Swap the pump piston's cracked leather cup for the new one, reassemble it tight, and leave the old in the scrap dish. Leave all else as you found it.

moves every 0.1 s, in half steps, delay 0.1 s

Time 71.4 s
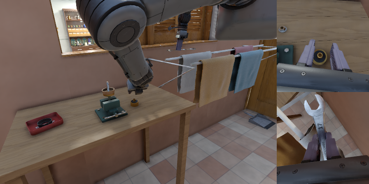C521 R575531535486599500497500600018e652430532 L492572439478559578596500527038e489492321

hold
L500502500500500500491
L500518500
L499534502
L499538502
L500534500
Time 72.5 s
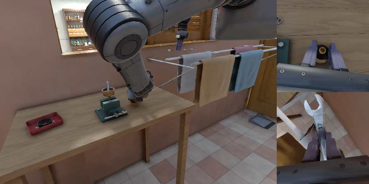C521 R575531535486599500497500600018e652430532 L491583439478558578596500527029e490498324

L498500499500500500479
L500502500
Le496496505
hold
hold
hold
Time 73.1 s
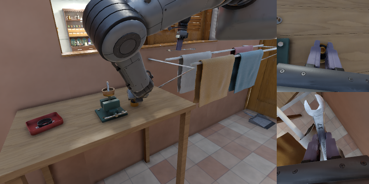C521 R575531535486599500497500600018e652430532 L491583439478559578596500527017e489498325

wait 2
L500476500
L498452499
L492422498500498500500
L488400492
L476394483500496500500
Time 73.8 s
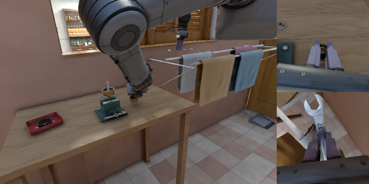C521 R575531535486599500497500600018e652430532 L491571439478559578596500528017e490489318

L460398472500494500500e514436450
L448406464502492501500
L438414457502492501500
L430426448500492500500
L425438443500490500500
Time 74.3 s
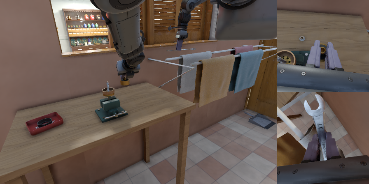C521 R575531535486599500497500600018e652430532 L478545429473559576594500534017e497475303

L426458445500488500500
L437476452500490500500
L460498472502494501500
L484514489
L498514499500498500500
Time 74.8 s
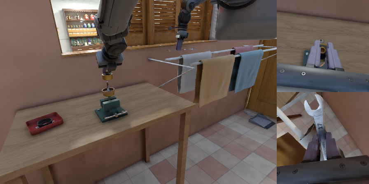C521 R575531535486599500497500600018e652430532 L462538417467559574591500541017e503473296

hold
hold
hold
L498500499
L498502499
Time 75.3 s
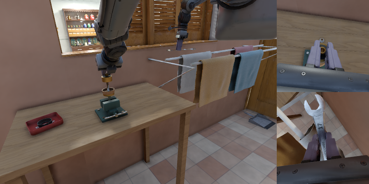C521 R575531535486599500497500600018e652429532 L462540417467559573591500542017e503474296

L498508499
L498512499
L500514500
L500512500
L500506500
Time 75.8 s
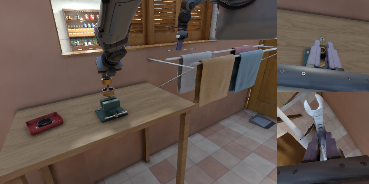C521 R575531535486599500497500600018e652429532 L462543417467559574591500542017e502475297

hold
hold
L500512500
L500526500
L500532500e491502510
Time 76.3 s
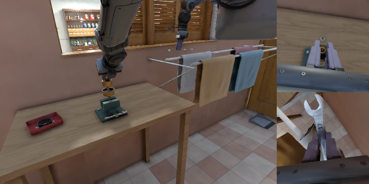C521 R575531535486599500497500600018e652430532 L462547417466559574591500542017e501476297

L500528500
L498520499
L501518498
L501514498
L500512500
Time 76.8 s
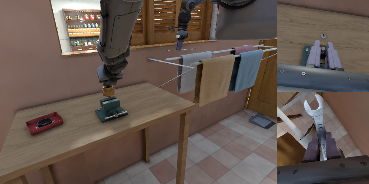C521 R575531535486599500497500600018e652429532 L462553417466559574591500542017e500477299

hold
hold
hold
L500502500500500500517
hold
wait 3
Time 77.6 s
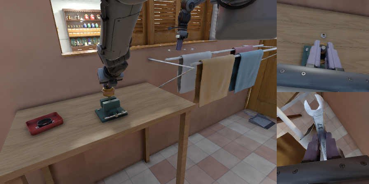C521 R575531535486599500497500600018e652429532 L462554417466559574591500542025e500477300

hold
hold
hold
L500490500
L500470500
L496462505495494496500
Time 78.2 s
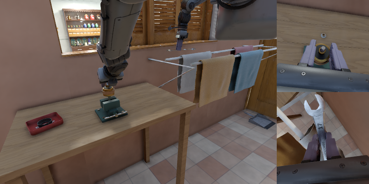C521 R575531535486599500497500600018e652429532 L462551417466559574591500542034e500476299

L492472514484484491500
L485496531470474483500
L476526553460462474500e413490635
L468544568457456469500e411506678
L472556575460454465500e430512698
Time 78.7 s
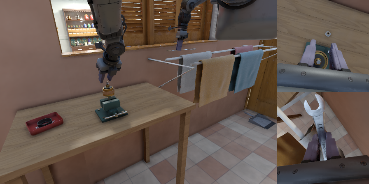C521 R575531535486599500497500600018e652429532 L456553427464582544576499565034e484474324

L477564571463456464500
L480568567467458461500e484512693
L485568560473462463500e504508672
L490566549478468467500e520508654
L493564538482470470500e535516639
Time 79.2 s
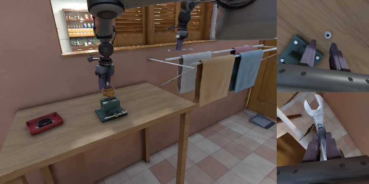C521 R575531535486599500497500600018e652430532 L451571444487599508546499589034e481477373

L494556527488476478500e539520609
L496548515492484483500e535530581
L496528505496490491500
L498512501
hold
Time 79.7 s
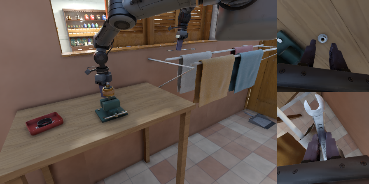C521 R575531535486599500497500600018e652430532 L451581448501600500533500594034e488482392

L498500499
hold
L500512500
L498528499500502500500
L500534500500504500500
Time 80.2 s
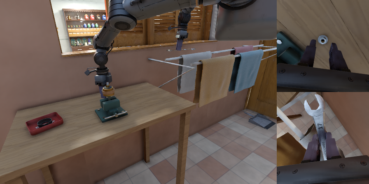C521 R575531535486599500497500600018e652430532 L450584448500600500534500594034e489484393

L502532501
L500528500
L500524500
L500514500
hold
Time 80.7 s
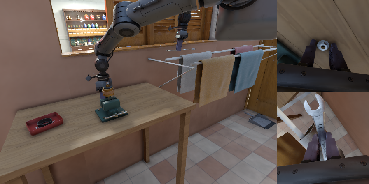C521 R575531535486599500497500600018e652430532 L451591448500600500535500594034e492489396

hold
L500500500500500500475
hold
hold
hold
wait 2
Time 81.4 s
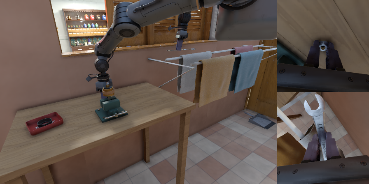C521 R575531535486599500497500600018e652430532 L451591448500600500535500594017e491489396

hold
hold
L500476500500494500500
L501448498500482500500
L502418486500460500500
L508400473500438500500
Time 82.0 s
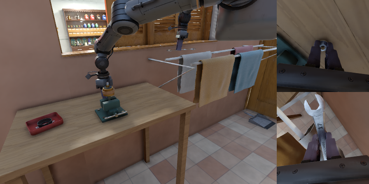C521 R575531535486599500497500600018e652430532 L451584448500600500525500597016e487483389

L514396460500418500500e465448421
L518404451501406498500e471438421
Re501498498 L520414445501400498500e479424427
L522426438499394498500e488418432
L523438436499392498500e496420434
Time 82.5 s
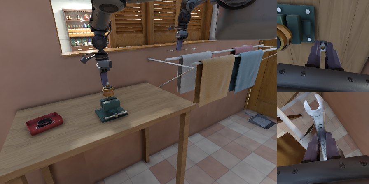C521 R575531535486599500497500600018e652429532 L455557435499600501445499583016e480464368

L525450436501392498500e502430436
L524460438501394498500e503456432
L523468442501394498500e505470441
L518484453499402498500e504486451
L513496464499414498500e504488466
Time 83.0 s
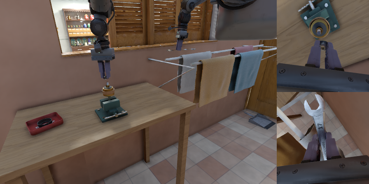C521 R575531535486599500497500600018e652429532 L461545419499600500400499497016e481452351

L508508479501442498500e503494484
L502516494500474500500
L500514500500492500500
L499504502500498500500
L500500500
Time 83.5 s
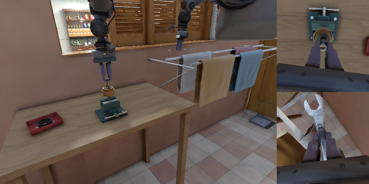C521 R575531535486599500497500600018e652429532 L463548415500600500408500462016e481452349

hold
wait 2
L500502500
L500506500
L500510500
L500512500
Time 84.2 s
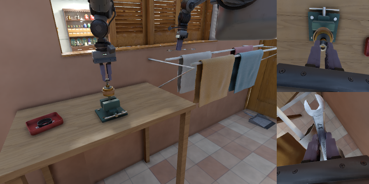C521 R575531535486599500497500600018e652429532 L463549415500600500408500462016e481453349

L500512500
L500510500
L500508500
L500506500
hold
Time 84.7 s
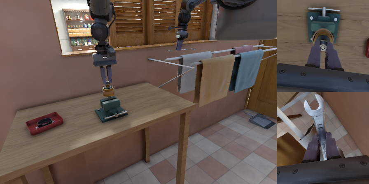C521 R575531535486599500497500600018e652429532 L463551415500600500408500462016e480454349

hold
L500504500500548500500
L500504500500596500500e504480509
L502504501500612500500
L502504501500614500500
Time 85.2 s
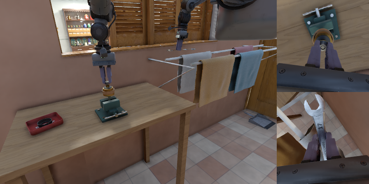C521 R575531535486599500497500600018e652429532 L463551415500600500402500517016e481451350

L502504501500616500500
L502504501500616500500e501494502
L502504501500614500500e499502502
L502504501500614500500e499504498
L502504501500616500500
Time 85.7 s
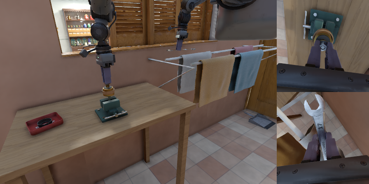C521 R575531535486599500497500600018e652429532 L463551415500600500469500595016e481449351

L502504501500616500500e500500500
L502504501500616500500
L502504501500616500500e499504498
L502504501500616500500
L502504501501614498500e499506496
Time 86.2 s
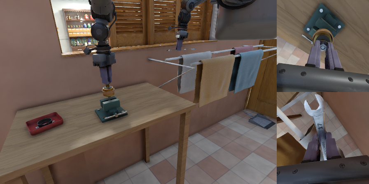C521 R575531535486599500497500600018e652429532 L463551415500600500571501571016e482449351

L502502501501614498500
L502502501500616500500e499502496
L502502501500616500500
L500502500500614500500e500498500
L500502500500614500500e499506498
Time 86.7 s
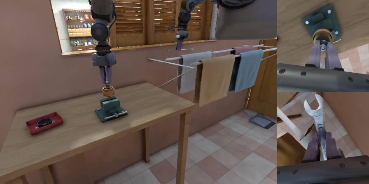C521 R575531535486599500497500600018e652429532 L463551415500600500595500470016e482449351

L500502500500606500518
L500502500500570500500
L500502500500532500500
L500502500500512500500
hold
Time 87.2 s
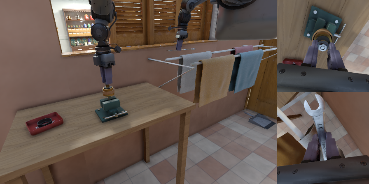C521 R575531535486599500497500600018e652429532 L463552415500600500564500423034e482448352

hold
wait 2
L500500500500450500500
L500500500500402500500
L500500500500388500500
L500500500500386500500
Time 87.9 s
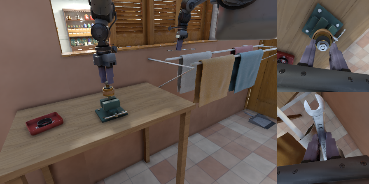C521 R575531535486599500497500600018e652429532 L463552415500600500592500461034e481452350

L500500500500386500500e497516495
L502500501500386500500
L500500500500386500500
L500502500500386500500
L500500500500386500500e500498500
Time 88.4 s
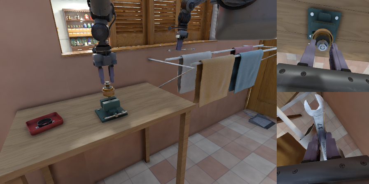C521 R575531535486599500497500600018e652429532 L463552415500600500577500564034e480458348

L500500500500386500500
L499498502500388500500e500498500
L500502500500386500500e501496498
L500498500500386500500e501498498
L500500500500386500500e501492502
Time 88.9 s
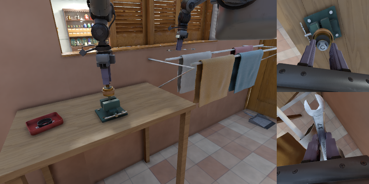C521 R575531535486599500497500600018e652429532 L463552415500600500480500598034e480457348

L500500500500386500500
L500500500500386500500e500500500
L500500500500386500500e500498500
L499498502500386500500
L500500500500386500500e500500500
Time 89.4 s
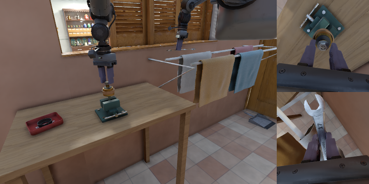C521 R575531535486599500497500600018e652429532 L463551415500600500404500527034e480457348

L500502500500386500500e501494504
L499498502500388500500e500498500
L500500500501386498500e501498498
L500500500500386500500
L500500500500394500475
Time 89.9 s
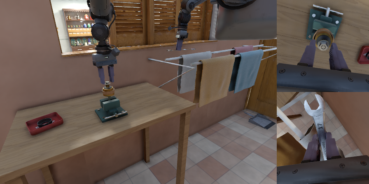C521 R575531535486599500497500600018e652429532 L463552415500600500431500428034e480457349

L500500500500428500500e499510498
L500500500500466500500
hold
hold
hold
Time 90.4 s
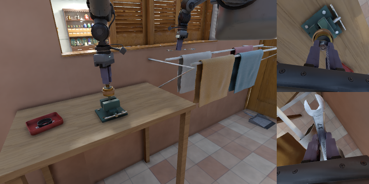C521 R575531535486599500497500600018e652429532 L463551415500600500470500405017e480458348

hold
hold
L499500502500548500500
L501500502500596500500e502482507
L501500502500612500500
L501500502500614500500
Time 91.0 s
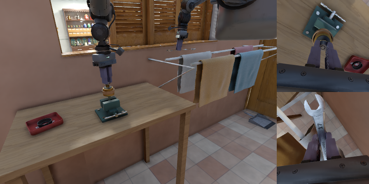C521 R575531535486599500497500600018e652429532 L463551415500600500423500436016e480456349

L501500502500616500500e504476507
L501500502500616500500
L501500502500614500500
L501500502500614500500e505474510
L501500502500614500500e504482507
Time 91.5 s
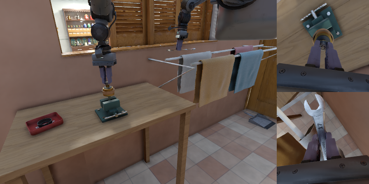C521 R575531535486599500497500600018e652429532 L463551415500600500408500539016e481450351

L501500502500614500500e501498498
L501500502501614498500
L501500502501614498500e499502502
L501500502500614500500
L501500502502614501500e499502496
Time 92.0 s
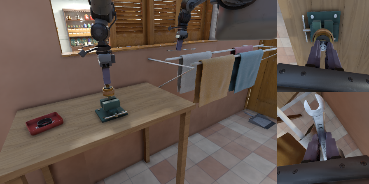C521 R575531535486599500497500600018e652429532 L463552415500600500492500600016e482449352

L501500502502614501500
L501500502500614500500e499504498
L501500502500614500500
L501500502500614500500e499504496
L502500501500614500500
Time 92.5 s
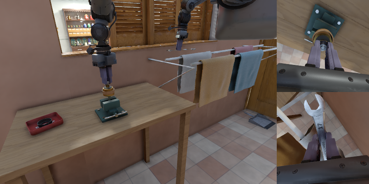C521 R575532535486599500497500600018e652429532 L463552415500600500590501544016e481449351

L502500501501612498500e501500498
L501500502501614498500e500502500
L501500502500614500500
L501500502500614500500e500500500
L502500501501606498518
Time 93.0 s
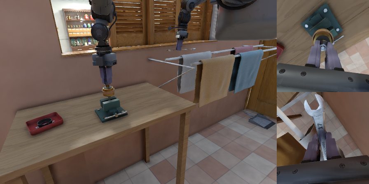C521 R575531535486599500497500600018e652429532 L463552415499600500587500450016e482449352

L502500501501572498500
L501500502500534500500
hold
hold
L498500499
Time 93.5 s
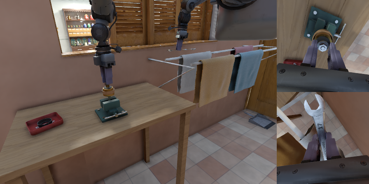C521 R575531535486599500497500600018e652429532 L463552415500600500564500423034e482448352

hold
hold
hold
L500500500500452500500
L500500500500404500500
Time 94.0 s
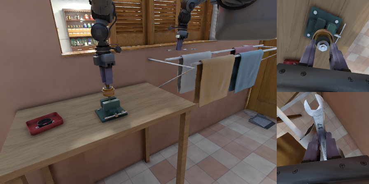C521 R575531535486599500497500600018e652429532 L463552415500600500575500434034e482449351

L500500500500388500500
L502500501500388500500
L500500500500388500500e496518493
L500500500500386500500
L500500500500386500500
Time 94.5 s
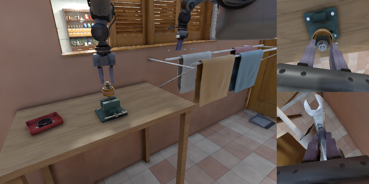C521 R575531535486599500497500600018e652429532 L463551415500600500594500535034e480455349

L500502500500386500500e498518493
L500500500500386500500e501498498
L500500500500388500500
L499500502500388500500e500500500
L500502500500386500500e501494504
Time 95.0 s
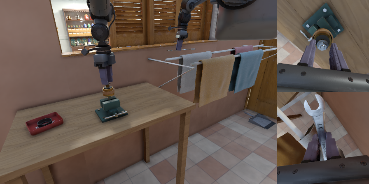C521 R575531535486599500497500600018e652429532 L463552415500600500513500599034e480457348

L500498500500386500500
L500500500500388500500e500498500
L500500500500388500500e501494504
L499498502500386500500e500500500
L500500500500386500500e500500500
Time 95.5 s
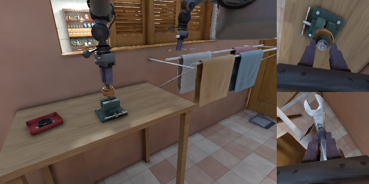C521 R575531535486599500497500600018e652429532 L463552415500600500419500558034e480457348

L500500500500386500500
L500500500500388500500e500498500
L500502500501388498500e501492502
L499500502500386500500
L500500500500386500500e500500500
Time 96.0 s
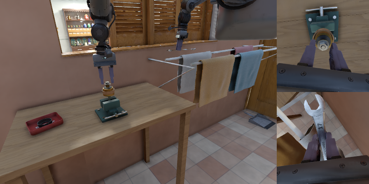C521 R575532535486599500497500600018e652429532 L463552415500600500410500456034e480457349

L500500500500386500500
L500498500500394500475e499508496
L501500498500430500500
L500500500500468500500
hold
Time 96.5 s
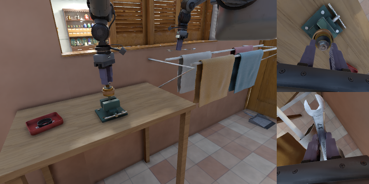C521 R575531535486599500497500600018e652429532 L463552415500600500466500406021e480458348

hold
hold
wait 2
L499500502500548500500
L499500502500596500500e502482507
L499500502500612500500
